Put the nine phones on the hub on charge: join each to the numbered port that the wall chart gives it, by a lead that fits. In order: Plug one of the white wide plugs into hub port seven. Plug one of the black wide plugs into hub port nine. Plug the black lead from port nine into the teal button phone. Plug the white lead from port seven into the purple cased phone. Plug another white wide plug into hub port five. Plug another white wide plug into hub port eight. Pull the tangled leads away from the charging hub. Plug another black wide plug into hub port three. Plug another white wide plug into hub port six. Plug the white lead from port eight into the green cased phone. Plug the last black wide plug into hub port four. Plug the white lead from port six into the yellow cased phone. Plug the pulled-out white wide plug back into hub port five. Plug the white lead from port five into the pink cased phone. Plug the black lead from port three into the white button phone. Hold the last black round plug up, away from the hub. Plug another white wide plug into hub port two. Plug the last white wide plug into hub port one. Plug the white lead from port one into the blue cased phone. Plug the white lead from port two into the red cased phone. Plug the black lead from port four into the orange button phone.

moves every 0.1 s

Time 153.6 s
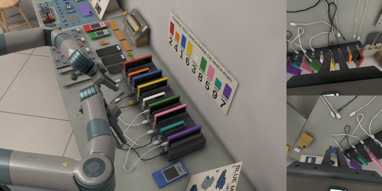C549 R477743397536590476556500583021e467668331 L465741479551584519464500593026e381701533

R473518546502535502500e503492572 L455483548500507501500
R476518542502532502500e499500563 L456485548500507501500
R479519538503529501500e497507553 L457486549500507501500
R480521535503527501500 L457487549500506501500
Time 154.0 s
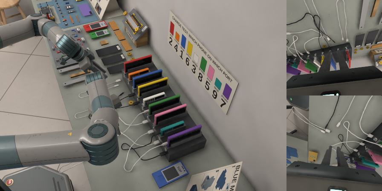C549 R469749412522591466583500556021e467667354 L450736495551584515472500596026e362697548

R481523533503525501500 L459487550500506500500
R482526531503524501500 L459488549500506500500
R484529526502520501500 L462490546500506500500
R488529520502516500500 L465491542500506501500
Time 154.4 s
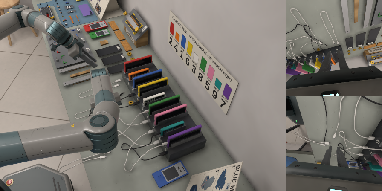C549 R463758423511592463595500530021e465674366 L437732512552584511479500598026e338691558

R492526512501510500500 L469492537500505501500
R496522506 L473493532500504501500
R498514502501502500500 L478494527500503500500
L482496521500503500500
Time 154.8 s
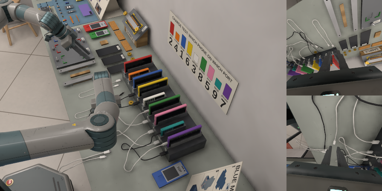C549 R461765427508592463598501522021e464680370 L428730524552585508484500599026e321686562

L489497513
L494497506
hold
hold
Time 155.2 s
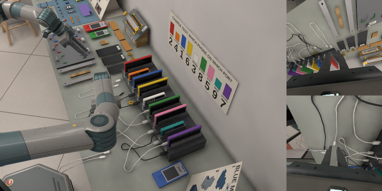C549 R461766427508593463598500521021e464680370 L425730528553585507486500599026e315685562

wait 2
L499499498
R500499498 L499499497
R500499497 L500499496
hold
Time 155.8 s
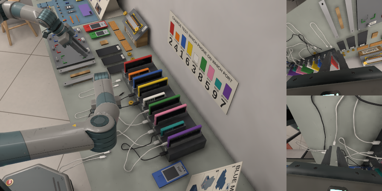C549 R461766426508593463598500521021e464680370 L425730527552585507486500599026e316685562

hold
hold
hold
R499502498493501498500
R499506496486501497500e490500536
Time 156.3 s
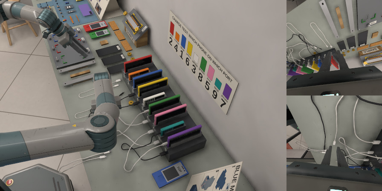C549 R461766426508592462598500521021e464680370 L425730527552585507486500599026e316685562

R499509496480502495500e484497552
R500510496478502495500e479496559
R500511495477502495500e475501559
R500513495478502495500 L499498498
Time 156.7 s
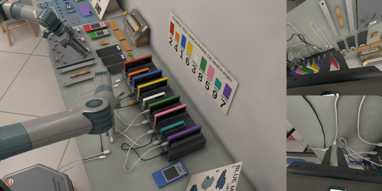C549 R461770425511580441598501519021e458679388 L425730527552585508486500599026e316685562

R499517495481501495500
R499518496485501496500
R499516497490500497500
R499513498
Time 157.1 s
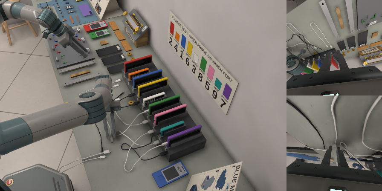C549 R461776424513566426599500517021e451687400 L425730527552585508486500599026e316685562

R499508499498500499500
hold
hold
hold
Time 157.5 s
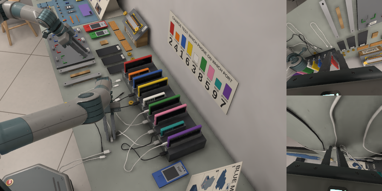C549 R461778424513564425599500517021e449689402 L425730527553585507486500599026e316685562

hold
R500500498500500500479
hold
hold
R500500498
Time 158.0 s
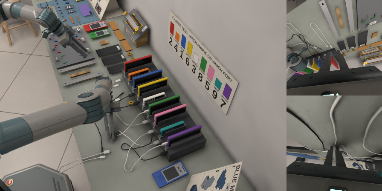C549 R461778424513564424599500517011e449689402 L425730527552585507486500599026e316685562

hold
hold
R500493498503498500500
R500485499505496499500
R500473500508494499500
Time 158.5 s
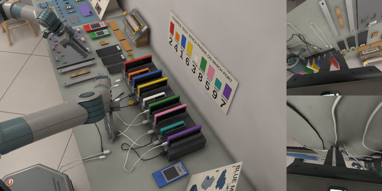C549 R461775424516566427598499520011e451687401 L425730527552585507486500599026e316685562

R500465501511492500500
R501458503513489501500
R502455505515486503500
R502455508516483504500
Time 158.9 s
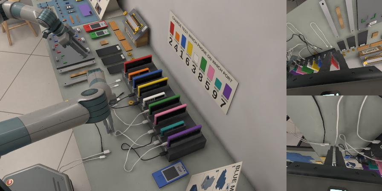C549 R462762426524577441594496533011e457673392 L425730527553585507486500599026e316685562

R503458510516482505500
R505462513516480507500
R506466516516478509500
R508470520516474511500
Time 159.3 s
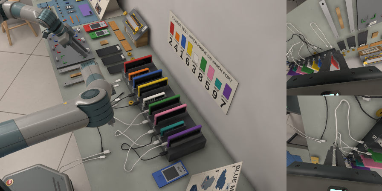C549 R464750431529588462585495553011e461660380 L425730527553585507486500599026e316685562

R509474524515472513500
R510478528514468513500
R511481531514466511500
R512485533516465505500
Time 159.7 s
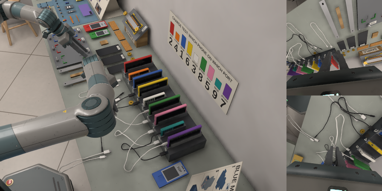C549 R467743440525596487561495579011e464656368 L425730527552585507486500599026e316685562

R511487533517465500500e506502470
R510491531520467493500e506504467
R509493529522469488500
R508496527526473485500
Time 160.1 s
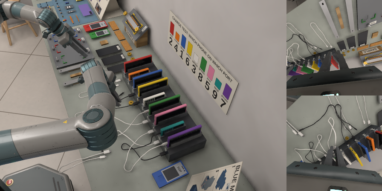C549 R471740451531593519526472592011e466657358 L425730527553585507486500599026e316685562

R507497525529477484500
R506499523532481484500
R504500522534484485500
R503502521536487487500
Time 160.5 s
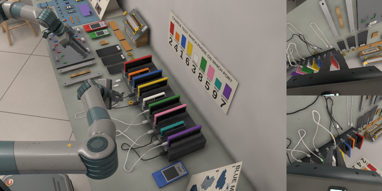C549 R474740459538573556499439579011e467669343 L425730527553585507486500599026e316685562

R503502520536490490500
R502503515531493494500e484585460
R500502511524496496500e479585468
R501502507518498498500e471590476
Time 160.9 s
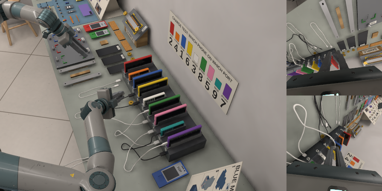C549 R474741465537548580488417555011e464694329 L425730527552585507486500599026e316685562

R502502505515499499500e465590482
R504504504514499500500e459588487
R505505505516500501500e453588492
R505507506519500502500e447586498
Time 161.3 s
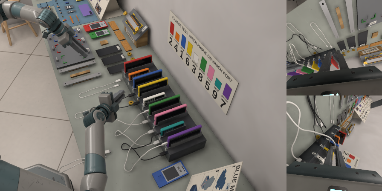C549 R475742468535535587487410541011e452722324 L425730527552585507486500599026e316685562

R506510507522502503500e441583504
R507513507523504505500e436578510
R509517506523506506500e432573518
R512522506523508507500e430567526
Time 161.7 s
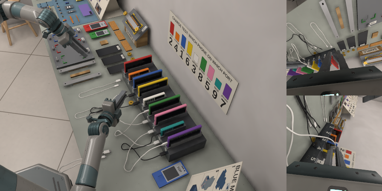C549 R477745470536514592492402518011e433747326 L425730527552585507486500599026e316685562

R516524505520509507500e438555531
R520522506515508506500e455538531
R521515507510506505500
R519509507
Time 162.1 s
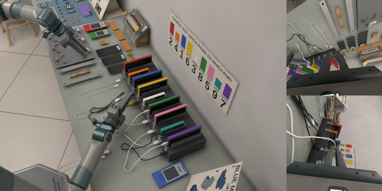C549 R484752473543501590499400501011e418761335 L425730527552585507486500599026e316685562

R514504505
R508501502501501501500
hold
R500499499
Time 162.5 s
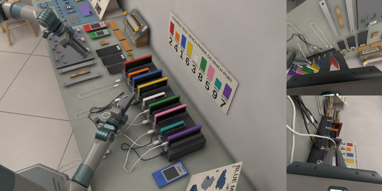C549 R487753474544500590500400500011e418761338 L425730527552585507486500599026e316685562

hold
hold
R502498500
R505498502500501500500e500500508
R506498503e501500509
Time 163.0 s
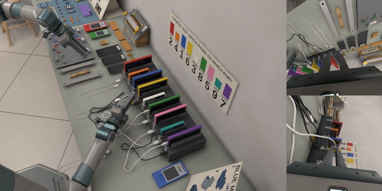C549 R488753475544500590500400500011e418761339 L425730527552585507486500599026e316685562

R506498503e501500508
R505498502e502499506
R505498501e503498505
R505499501e503498505
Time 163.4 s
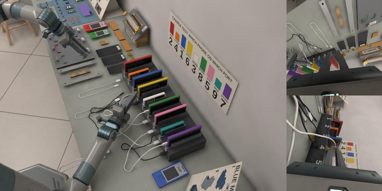C549 R490752476545500589500400500011e418761341 L425730527552585507486500599026e316685562

R505499501e503498505
R505499501e504497505
R506498501e505497505
R508498501e506496505
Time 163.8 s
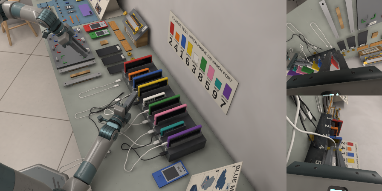C549 R490752476544500590500400500011e419760342 L425730527553585508486500599026e316685562

R510499501e505497506
R510499501e504498507
Re502499507
hold
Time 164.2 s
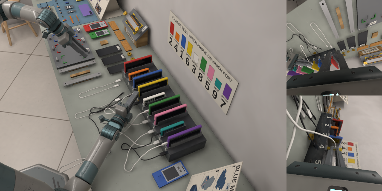C549 R492752477544500590500400500011e421759342 L425730527552585507486500599026e316685562

hold
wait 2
R502499499
R499499499e492506505
R497499498e489507505
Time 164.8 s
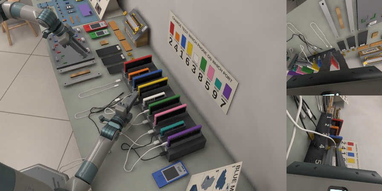C549 R492752476544500590500400500011e420760342 L425730527552585507486500599026e316685562

R495499498e489507504
Re493504502
hold
hold
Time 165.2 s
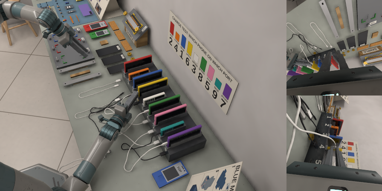C549 R491753476545500589500400500011e417762344 L425730527552585507486500599026e316685562

hold
R498498498
R499498499500499500511
R500498499
hold
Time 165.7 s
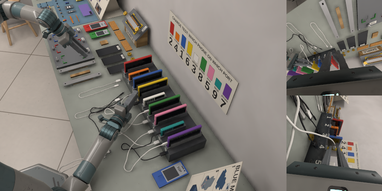C549 R491752477545500589500400500022e417762344 L425730527552585507486500599026e316685562

hold
R499499498
R495499491500500499500
R490498481498500499500
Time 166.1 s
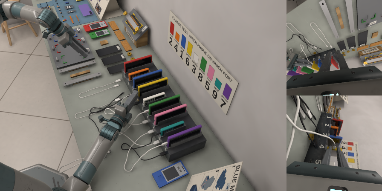C549 R491752476545500589500400500022e418761343 L425730527552585507486500599026e316685562

R486495471494500497500
R483492466489500495500
R484491468484500492500
R500498499500500500500
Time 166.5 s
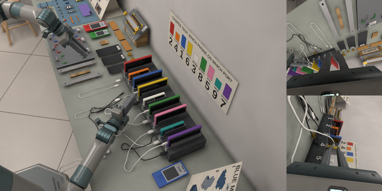C549 R488751471545503589498400504022e415762338 L425730527553585507486500599026e316685562

hold
hold
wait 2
R500498499 L500498498
R500494499e502494501 L500493498e501495500
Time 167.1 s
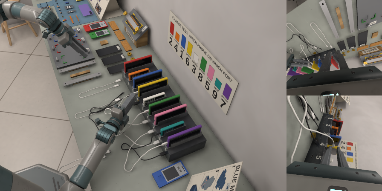C549 R488751471545503589498400504022e415763338 L425730527553585507486500599026e316685562

R500486499e502486501 L500486498e501488500
R500477499e502478501 L500477499e501479500
R499469499e501474502 L499469499e501474500
R499466499e501472502 L498466499e502472500
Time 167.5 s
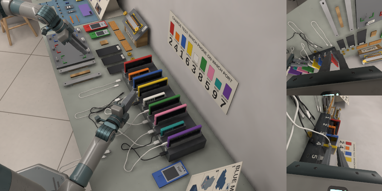C549 R489745471545503589498400504022e415757338 L425724527552585507486500599026e316679562

R499468499e501472502 L499468499e502472500
R500470499e502472501 L500470499e502473500
R500473499e502472501 L500473498e502474500
R500473499e502472500 L500473498e502474500
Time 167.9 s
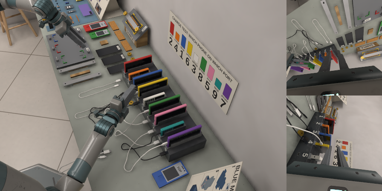C549 R489735471545503589498400504022e415748339 L425714527552585507486500599026e316670562

R499473499e501472500 L499473498e501474500
R499475499e501472500 L499475499e501475500
R499480498e501474499 L499480499e500478500
hold
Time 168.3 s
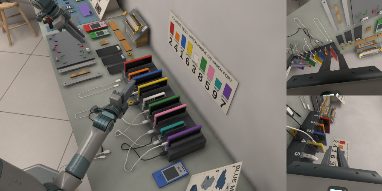C549 R489727471545503589498400504022e415739338 L425706527553585507486500599026e316661562

hold
hold
hold
hold
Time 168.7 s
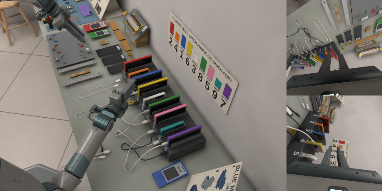C549 R489726471545503589498400504022e415737338 L425705527552585507486500599026e316660562

R499498499
R499498499501500500503
R500498493498499499500 L501500492
R500498484495498498500 L504503483500499502500
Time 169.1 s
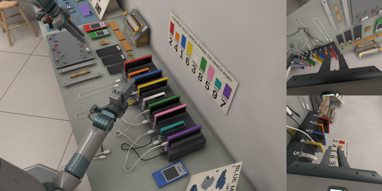C549 R489726470544504590498400505025e415737338 L425705526552585507486500599026e316660562

R502497471490496496500 L508507472500499503500
R503496461486494495500 L511509463500498504500
R503495453483493494500 L514513453499498505500
R503495449481492493500 L515515446499497506500
